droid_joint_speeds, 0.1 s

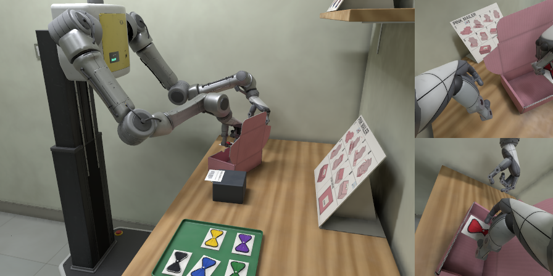R joints 34 15 -53 93 32 -63 6, 584 63 911, -1 -1 -100, 54 84 -1, 29, tips 14 19 123, 17 80 124, 7 48 68, -11 47 60. L joints 27 14 3 84 42 -81 -15, 678 241 937, -15 -27 -95, -89 46 0, 25, tips 15 -22 122, 17 -79 123, 7 -47 80, -11 -43 72. Torso joints 901. Base. Camera 764 -1250 1430, -20 92 -35, 98 21 -1

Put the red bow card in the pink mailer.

[0.26, -0.19, -0.05, -0.48, 0.33, 0.19, -0.32, 0.87, 0.000, 0.000, 0.000, 0.000, 0.000, 0.000, 0.000, 0.000, 0.000, 0.000, 0.000, 0.000, -0.01, 0.00, 0.00, 0.02, -0.01, -0.01, 0.01, 0.76, 0.000, 0.000, 0.000, 0.000, 0.000, 0.000, 0.000, 0.000, 0.000, 0.000, 0.000, 0.000, -0.001, 0.000, 0.000, 0.00]
